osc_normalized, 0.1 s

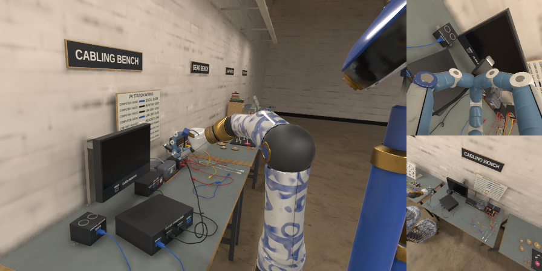R 454 -230 427, 88 -3 -48, 22 -87 45, 0, tips 0 -8 133, 5 3 131, -7 7 134. Base. Camera 91 543 702, 30 -92 -24, -94 -32 6

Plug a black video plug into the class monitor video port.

[0.095, -0.025, -0.102, -0.004, 0.050, -0.006, 0.65, 0.000, 0.000, 0.000, 0.000, 0.000, 0.000, 0.000, 0.000, 0.000, 0.000, 0.000, 0.000]
